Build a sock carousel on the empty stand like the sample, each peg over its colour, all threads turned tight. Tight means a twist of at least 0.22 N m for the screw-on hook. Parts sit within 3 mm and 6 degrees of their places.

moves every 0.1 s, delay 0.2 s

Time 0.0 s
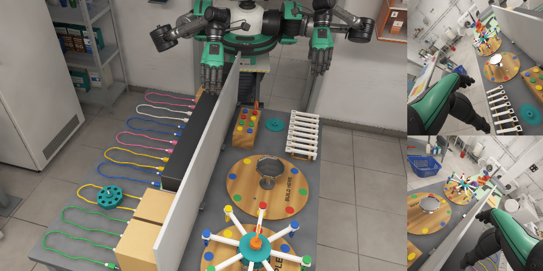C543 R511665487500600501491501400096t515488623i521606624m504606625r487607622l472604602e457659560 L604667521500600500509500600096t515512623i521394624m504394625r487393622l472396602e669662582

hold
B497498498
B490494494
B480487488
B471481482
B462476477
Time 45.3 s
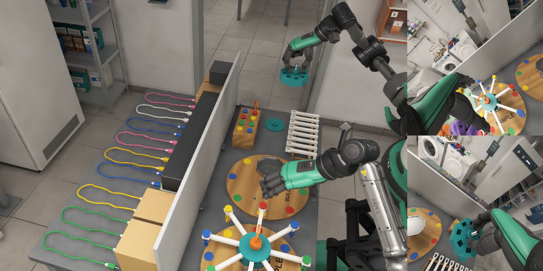C543 R577657488500600500405500530019t515529624i524565625m506563625r489543555l478542551e655657525 L553665365499600499596500471092t515507624i521400625m504399625r488399622l472399604e600662288

R488542469499505498500t501520494i499489497m500493497 L531480457500516500500t500488500i500511500m500512500r500512500l501506503
R488546468499506498500 L533478455500519500500t500488500i500511500m500512500r500512500l500509502
R486548466499507498500 L531479458500518499500t500488500i500511500m500512500r500512500l500510502
R485549465499507499500e475509490 L526482462500514499500t500494500i500501500m500501500r500505500l500507500
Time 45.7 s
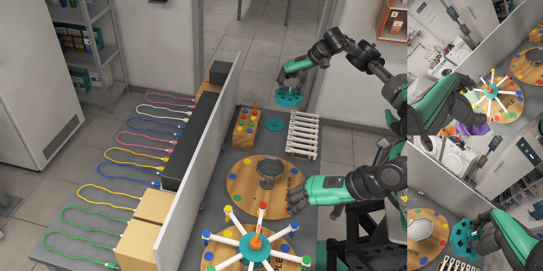C543 R572673475502600499407503536019t515529624i524564625m507563625r489543555l478542551e648661523 L565658347499600499588501452062t515492624i521415626m504415625r488414622l473410609e620663279

R485549464498507499500e472511487 L519486470500509499500t500501500i500501500m500501500l499498499e521505495
R485548465498507498500e470514485 L514490478500505499500t500498500i500503500m500503500r500502500l499500498e511505497
R486548466499507498500e468517481 L508495489t500494500i500506500m500504500l500503499
R486546467499507499500e471517481 L503498497500500500500t500499500i500502500m500502500l500500499
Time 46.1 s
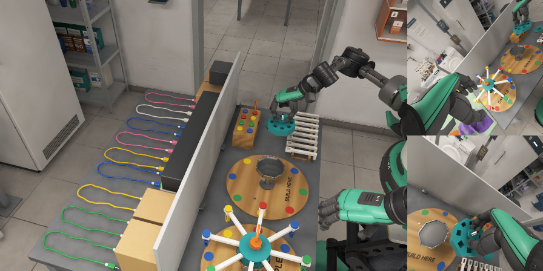C543 R567691462504600497411505545019t514529624i525564625m507563625r489543555l478542551e640664520 L574652335499600500580500440053t515487624i521419626m504418625r488420622l473416610e630664277

R488543470499505499500t503519494m499492497e475517481 L500500500t500497500i500502500m500502500l500502500
R490538475499504499500e480516483 Lt500501500i500499500m500501500
R494529484e488512488
R497522491
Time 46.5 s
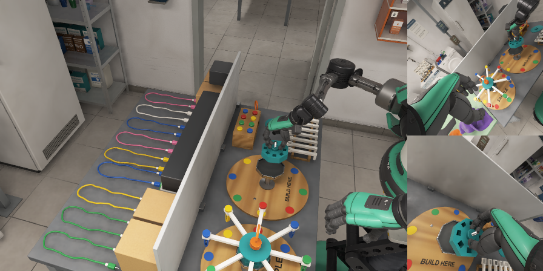C543 R562710449506600496415508552019t515529624i525564625m506563625r489543555l478542551e627671511 L575651333499600500580500439045t515483625i521423626m504423625r488422622l472418609e631665276

R499511496 Ll500501500
R500504499
hold
Li500501500
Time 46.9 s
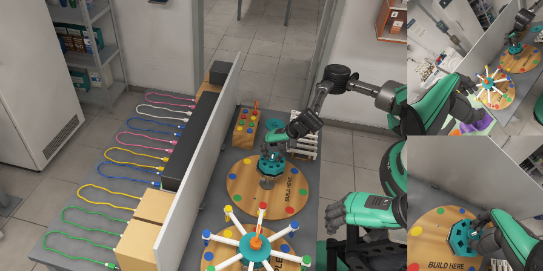C543 R561718445506600495416508553019t515529624i524564625m506563625r489543555l478542551e624675508 L575651333500600500580500439046t515484625i521422626m504423625r488422622l472420609e631665276

hold
hold
hold
R501498501
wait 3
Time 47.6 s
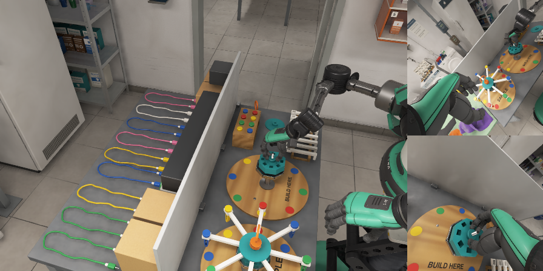C543 R561718446506600495416508553019t515529624i524564625m506563625r489543555l478542551e624675508 L575652333500600500580500440046t515484625i521423626m504423625r488422622l472420609e631665276

R500502498499502500500
R499504497
R500504498499502500500
R500502500
R499500502
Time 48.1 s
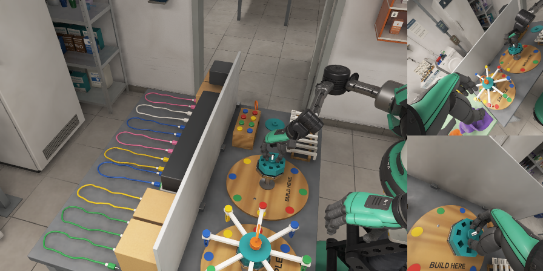C543 R561719445506600494417508555019t515529624i524564625m506563625r489543555l478542551e624676508 L575652333500600500580500440046t515484625i521423626m504423625r488422622l472420609e631665276

R497499503
R496499503
R496499503
hold
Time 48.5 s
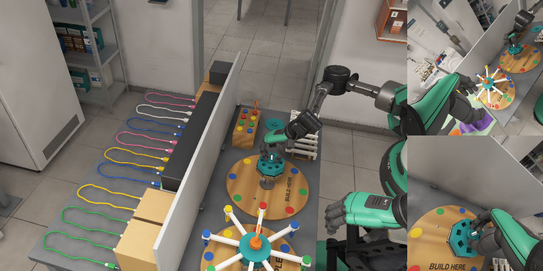C543 R560719446506600494417509555019t515529624i524564625m506563625r489543555l478542551e624676508 L575651333500600500580500440046t515484625i521423626m504423625r488422622l472420609e631665276

R498500502
R499502501
R500504501501500501500
R501506499502500503500t504520494
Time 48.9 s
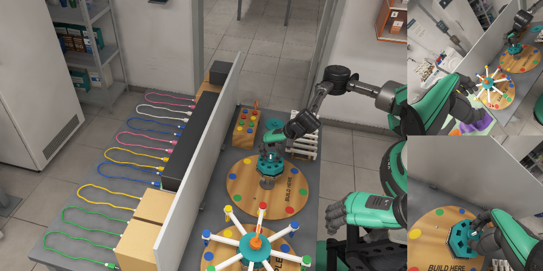C543 R559719446506600494417509555019t515529624i524564625m506563625r489543555l478542551e624676508 L575651333499600500580500440046t515484625i521423626m504423625r488422622l472420609e631665276

R503507498504500505500
R503505497504500505500
R503503497503500504500
hold
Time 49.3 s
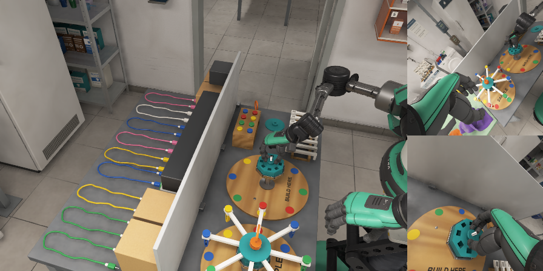C543 R560722446502600497417503555019t515529624i524564625m506562625r489543555l478542551e624677508 L575652333500600500580500440046t515484625i521423626m504423625r488422622l472420609e631665276

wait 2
Rt502510498i499494499m500497499
R500499499t500501500i500500501m500499500 L500500500
Rt500499500i500501500m500501500
R500497499t500498500i500501500m500501500
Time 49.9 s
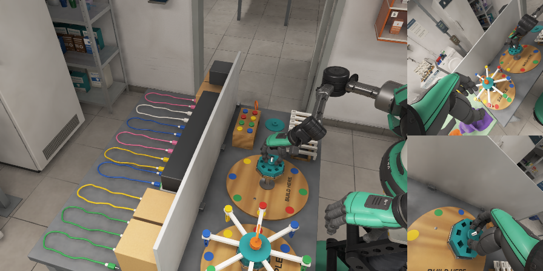C543 R560722445499600499417500555020t515529624i524564625m506563625r489543555l478542551e624678507 L575651334500600500580500439046t515484625i521423626m504423625r488422622l472420609e631665276

R501488500i500502499m500502499
R502477501500499500500t500498499i500503499m500503499
R508469506501494500500t500493500i500508500m500508500r500498504l501499503e508484510
R516468514501488500500i499507500m500508501l500499503e521483520
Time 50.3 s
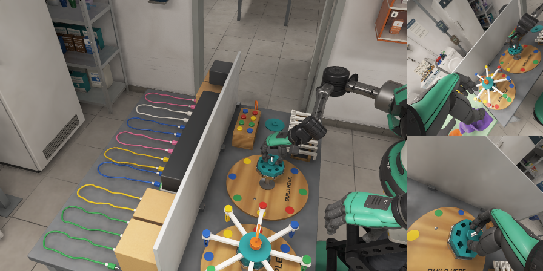C543 R560719445499600499417500555024t515526625i525566626m506565625r489543555l478542551e623676508 L575652334500600500580500440046t515484625i521423626m504423625r488422622l472420609e631665276

R526480523500478500500r500498507l501498506e543490532
R532495529500470500500t500499500r500500504l500499503e563498539
R533508529500465500500r500500504l500500503e573502536
R530515526500464500500l500500502e573502526
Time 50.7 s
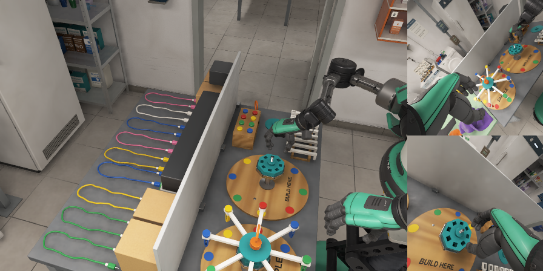C543 R566709450499600499408500540038t515520625i524573625m506573625r490541560l478541554e632672515 L575652333500600500580500440046t515484625i521423626m504423625r488422622l472420609e631665276

R526519522501464500500r500500502e568500517
R523520520501465499500r500500502
R522521519500465499500l501500501
R522522520500464499500r500499501
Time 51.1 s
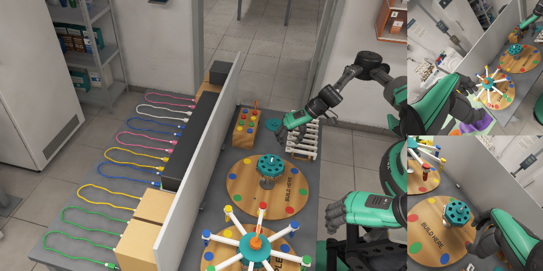C543 R579714461499600500400499490038t515520625i524574625m506573625r490541564l478540558e662672527 L575651334500600500580500439046t515484625i521423626m504423625r488422622l472420609e631665276

R522522521500464500500r500499501
R522522521500464500500l500499501
R524523521500464500500
R525524522500464500500
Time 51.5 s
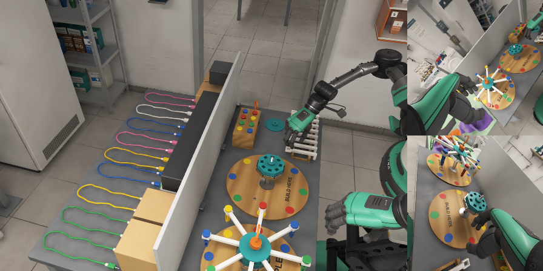C543 R588723469500600500418500443038t515520625i524574625m506573625r490540566l479540559e679671528 L575652333500600500580500440046t515484625i521423626m504423625r488422622l472420609e631665276

R526527522501467500500
R524529520501471500500l501500500
R517527515500480500500
R509522508500489500500
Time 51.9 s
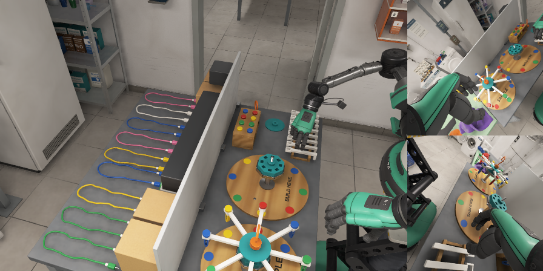C543 R598733478500600500454500411038t515520625i524574625m506573625r490540566l478539559e685671527 L575652333500600500580500440046t515484625i521423626m504423625r488422622l472420609e631665276

R504513503
hold
hold
hold
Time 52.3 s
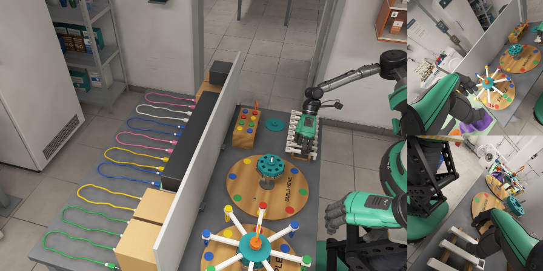C543 R603742482500600500472500404038t515520625i524574625m506573625r490540566l479539559e685672527 L575652334500600500580500440046t515484625i521423626m504423625r488422622l472420609e631665276

R499501500t500505500i500495500m500495500
R499503500
R501506501t500505500i500495500m500495500
R502509502t500505500i500495500m500495500
R502514502t500502500i500499500m500499500
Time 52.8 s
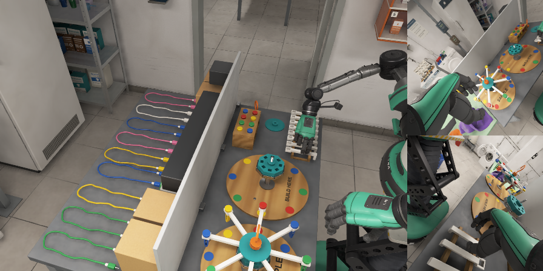C543 R603743482500600500472500404031t515524625i524570625m506570625r490540566l479539559e685672527 L575652334500600500580500439046t515484625i521423626m504423625r488422622l472420609e631665276

R501517501t501508498i500496499m500496499r500500498l500500499
R500512501t500502500i500499500m500499500r501500500l500500501
Rt500508498i500496499m500496499r500500499l500500499
R500500500t499498501i500500501m500500501r500500501l500500501
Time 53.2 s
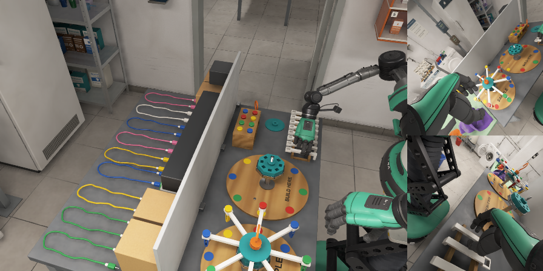C543 R604748483500600500472500404023t515528624i524567625m506566625r490540566l479539559e684673527 L575652333500600500580500440046t515484625i521423626m504423625r488422622l472420609e631665276

hold
Rt500498501i500499500m500498500
Rt500504500i500494500m500494500
hold
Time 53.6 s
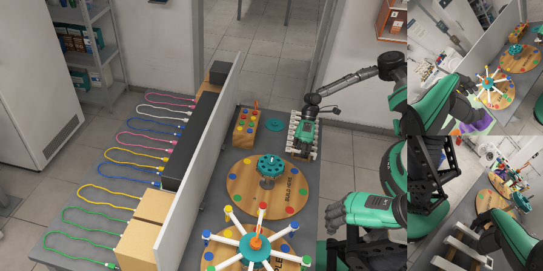C543 R604749483500600500472500404019t515530624i524565626m506564626r490540566l478539560e684673527 L575652333500600500580500440046t515484625i521423626m504423625r488422622l472420609e631665276

Rt500505500i500495500m500495500
Rt500504500i500494500m500494500
Rt500499500i500494500m500499500
Rt501508497i499496498m500496497r500500499l501500499
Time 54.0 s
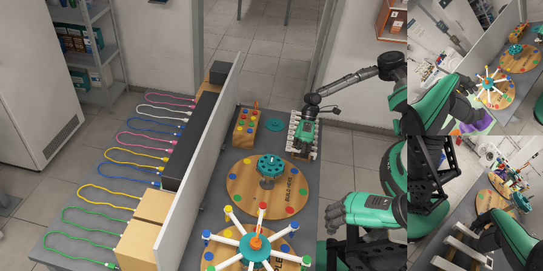C543 R604749483500600500472500404010t515534625i524559626m506559626r490540566l478539560e684673527 L575652334500600500580500440046t515484625i521423626m504423625r488422622l472420609e631665276

Rt502518494i498494497m500493496r500500497l501500497
R500498500t503525490i498492496m500490495
R500489500t503523491r500500497l501500497
R500477498i498489496m499489495r500500497l501500497
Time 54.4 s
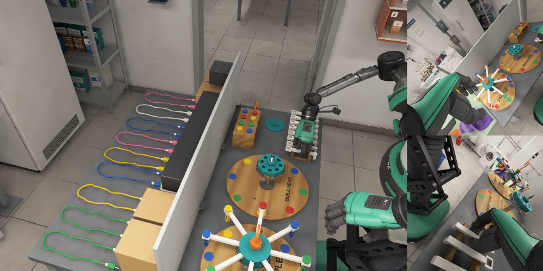C543 R604749483500600500472500404007t515535624i524557625m506557625r490540564l479539558e684673527 L575652334500600500580500440046t515484625i521423626m504423625r488422622l472420609e631665276

R497465493500495500500t502521492r500500497
R492458486500489500500r500500497l500500498
R487459478500479500500r500500497l500500498
R484463474500470500500e453505502
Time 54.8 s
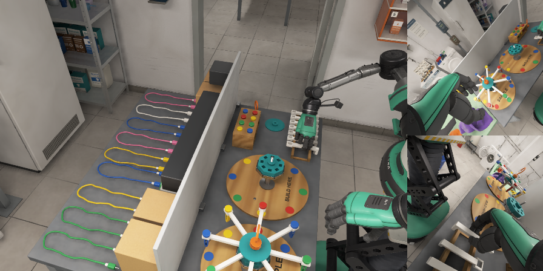C543 R602736480499600500479500402006t515536624i524558625m506557625r490540560l479539555e683672527 L575651334500600500580500440046t515484625i521423626m504423625r488422622l472420609e631665276

R482468472499465499500r500501498l500501498
R483472473500465499500
R485476473499465499500
R485477474499466500500r500501499l500501499
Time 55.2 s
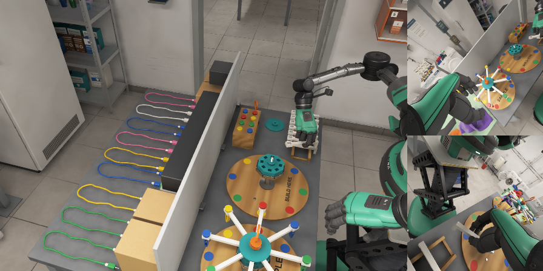C543 R596724471500600499519499402006t515536624i524558625m506557625r490540558l479540553e668674528 L575652334500600500580500440046t515484625i521423626m504423625r488422622l472420609e631665276

R485479475500465500500
R485481475500465500500e447495476
R485482475500465500500r499501499l500501499e449492472
R485482474500466500500e452486469
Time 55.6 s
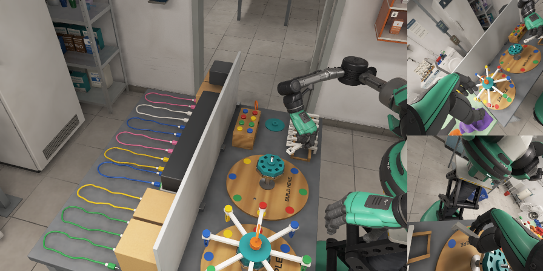C543 R589714459501600499569499428006t515536624i524558625m506557625r491541557l478541551e639674519 L575651334499600500580500440046t515484625i521423626m504423625r488422622l472420609e631665276

R485484473500466499500e457477467
R484485472500465499500r500502499e459467462
R484487470500465500500e464463458
R483490468500465500500e469464454
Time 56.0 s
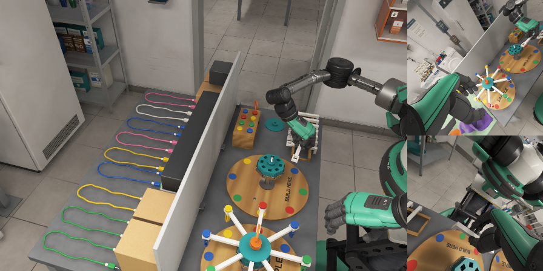C543 R584707450502600499593498463006t515536624i524558625m506557625r490542556l478542551e624669509 L575651334500600500580500440046t515484625i521423626m504423625r488422622l472420609e631665276

R481492466500466500500e472467448
R480499465500466500500e476470443 Le500501500
R481509467500468500500e481478444
R484521472500472500500e485495454
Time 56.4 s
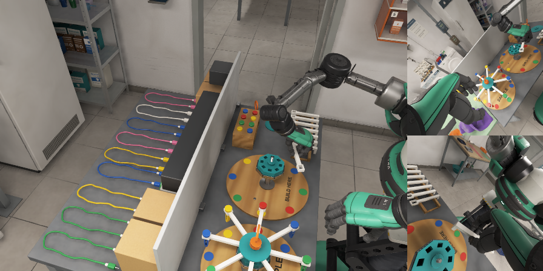C543 R576704436503600500599497512006t515536624i524558625m506557625r490543555l478542551e610655490 L575652333500600500580500440046t515484625i521423626m504423625r488422622l472420609e631665276

R490525483499481501500e491505473
R496523493499490501500
R499513500
R501505501
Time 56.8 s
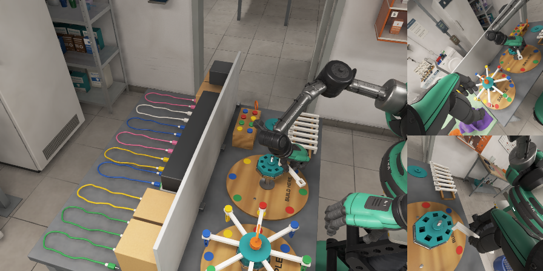C543 R571712427503600501589497545006t515536624i524558625m506557625r490543555l478542551e604651471 L575652333500600500580500440046t515484625i521423626m504423625r488422622l472420609e631665276

hold
hold
R498503501500498499500
R497507503499497498500
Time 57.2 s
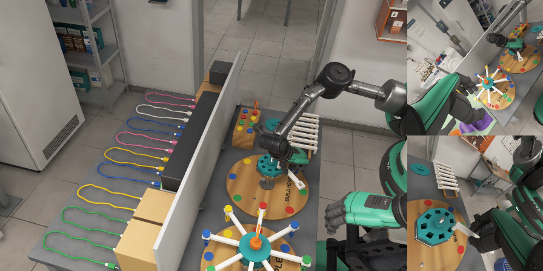C543 R571714427503600501589497546006t515536624i524558625m506557625r490543555l478542551e604652470 L575652333500600500580500439046t515484625i521423626m504423625r488422622l472420609e631665276

R498507503
R499504501500499499500
R500504500
R500507500
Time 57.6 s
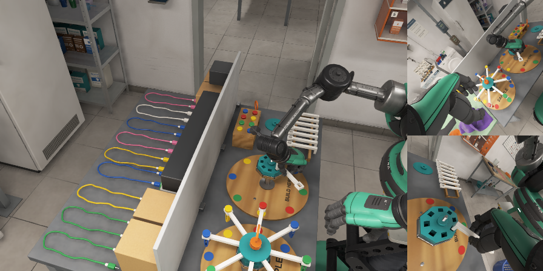C543 R570716428505600500587496549006t515536624i524558625m506557625r490543555l478542551e603654470 L575652334500600500580500440046t515484625i521423626m504423625r488422622l472420609e631665276

hold
R500502500
hold
hold
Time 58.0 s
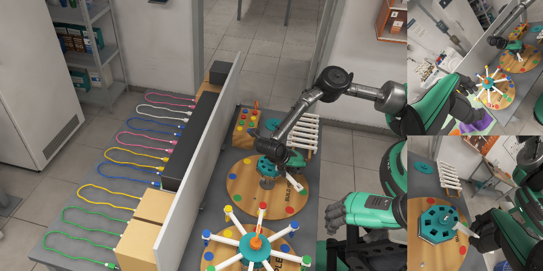C543 R570719428505600501587495549006t515536624i524558625m506557625r490543555l478542551e603655470 L575652334500600500580500440046t515484625i521423626m504423625r488422622l472420609e631665276

R501503499501500501500
R501507500502500501500
R500510500
R500509500
R500505500
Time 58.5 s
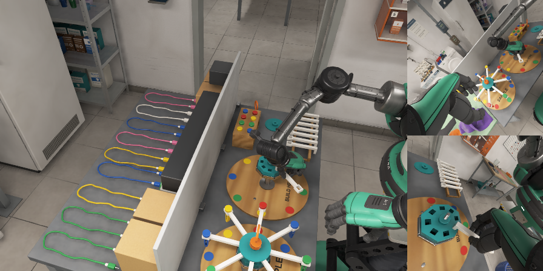C543 R570721428504600502587495549006t515536624i524557625m506557625r490543555l478542551e603656469 L575652333500600500580500440046t515484625i521423626m504423625r488422622l472420609e631665276

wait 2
Rt501516494i499492497m499492496
Rt500506499i500497499m500497499
Rt500499500i500501500m500501500
Rt500499500m500501500
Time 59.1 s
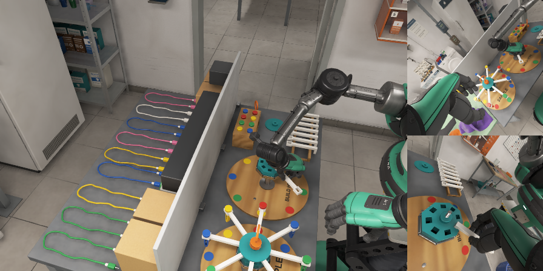C543 R570722427504600502587495549007t515536624i524558625m506557625r490543555l478542551e602657469 L575652333500600500580500440046t515484625i521423626m504423625r488422622l472420609e631665276

Rt500499500i499502500m500502500
Rt500498500i500503500m500502500
Rt500495500i500506500m500506500r500499501l500499501
Rr500499502
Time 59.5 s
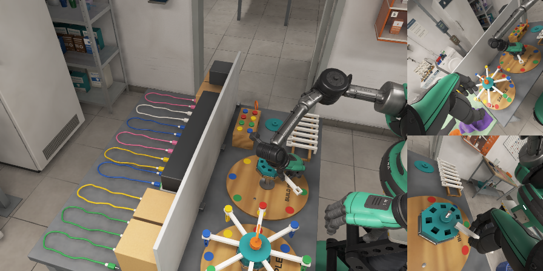C543 R570722427504600502587495549011t515533624i524559626m506559626r490543555l478542551e602657469 L575652333500600500580500440046t515484625i521423626m504423625r488422622l472420609e631665276

Rt500497500i500503500r500498506l500499504
Rr500499504l501497505
R500498500r500498507l501499506
R501489501r500499505e501490499
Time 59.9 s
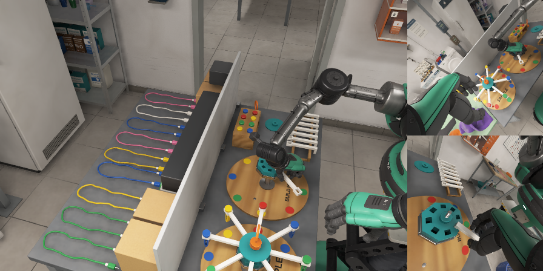C543 R570722427504600502587495549021t515529624i524565626m506565626r490542558l478541552e602657469 L575652333500600500580500440046t515484625i521423626m504423625r488422622l472420609e631665276

R502478503500501500500r500499504l500501503e503487504
R507470513500508500500r500500502l500500502e507485518
R514470524500517500500e514484533
R519477535500527501500e521486548
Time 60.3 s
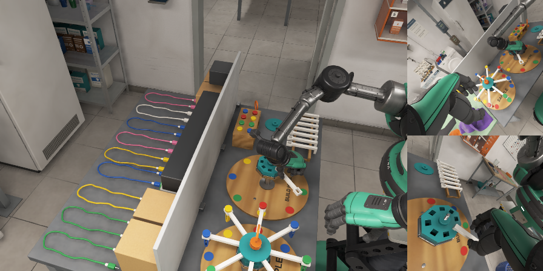C543 R570718428504600502587495549021t515529624i524565626m506565626r490540565l478540558e603654470 L575652333500600500580500439046t515484625i521423626m504423625r488422622l472420609e631665276

R523489541499532501500e526491554
R524500542499535500500e530499555
R522503539500535499500e534501551
R520504536500535499500e537501546
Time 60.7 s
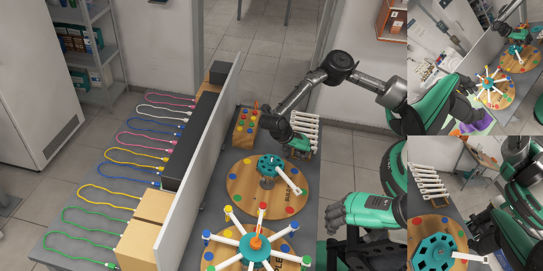C543 R577709440503600501598497517021t515529624i524565626m506565626r490540566l478539559e611649487 L575652333500600500580500439046t515484625i521423626m504423625r488422622l472420609e631665276

R520504534500535500500
R520504533500535501500
R520504534500535500500
R519504534500535500500e551506532
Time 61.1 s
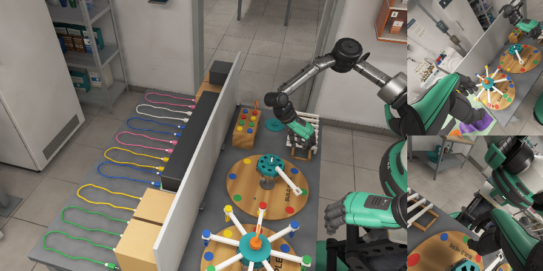C543 R586711456503600499595497468021t515529624i524565626m506565626r490540566l478539559e626649507 L575652333500600500580500440046t515484625i521423626m504423625r488422622l472420609e631665276

R518505533500534500500e555507528
R518506532500534500500e555511523
R519510532500534500500e557517519
R518515531501535500500e558519514
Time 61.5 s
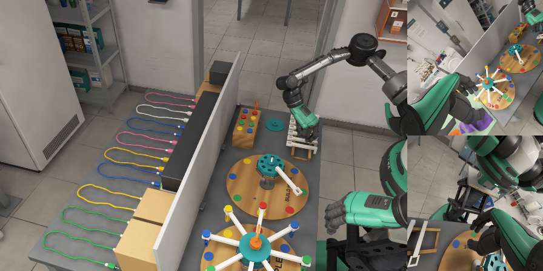C543 R594713470501600498567498426021t515529624i524565626m506565626r490540566l478539559e647652521 L575651334500600500580500439046t515484625i521423626m504423625r488422622l472420609e631665276

R517522530501535500500
R515530527501534500500
R514537523501533500500
R511541519501530500500
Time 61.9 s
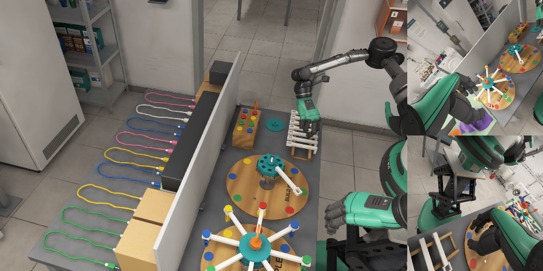C543 R601719482500600499523499403021t515529624i524565626m506565626r490540566l478539559e671660528 L575652334500600500580500440046t515484625i521423626m504423625r488422622l472420609e631665276

R509540516501526500500
R506534510500517500500
R503525505500508500500
R500513502
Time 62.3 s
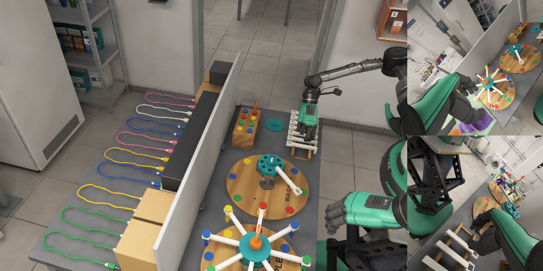C543 R606735491500600500479500402021t515529624i524565626m506565626r490540566l478539559e688669527 L575651334500600500580500440046t515484625i521423626m504423625r488422622l472420609e631665276

R500504501
R500500500
hold
hold
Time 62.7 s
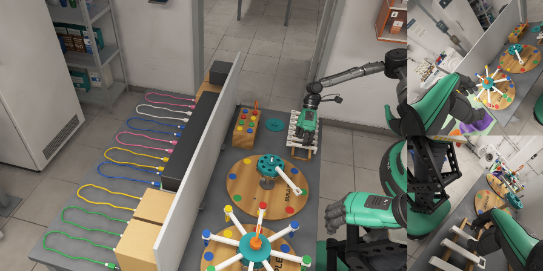C543 R607742492500600500472500404021t515529624i524565626m506565626r490540566l478539559e689670526 L575652334500600500580500440046t515484625i521423626m504423625r488422622l472420609e631665276

hold
R500506500500501501500
R499512500
R500517500
R499517500501500500500
